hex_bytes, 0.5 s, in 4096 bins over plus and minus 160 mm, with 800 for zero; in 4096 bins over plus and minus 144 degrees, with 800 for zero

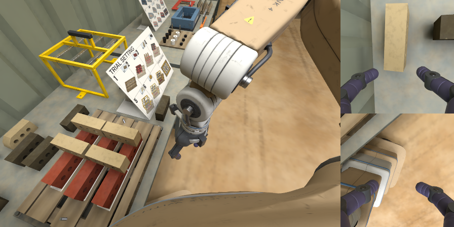R 55 421 179, 0 100 1, 83 -1 55, 52, tips 0 -35 146, 0 34 146. L -788 499 35, -11 97 23, 95 17 -26, 54, tips 0 36 146, 0 -35 147. Base. Camera 612, 0 80 60, 100 0 0

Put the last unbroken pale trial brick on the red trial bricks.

8028068018008008009518008008008008008008067FF7FF80080080092680080080080080080073B9207AD
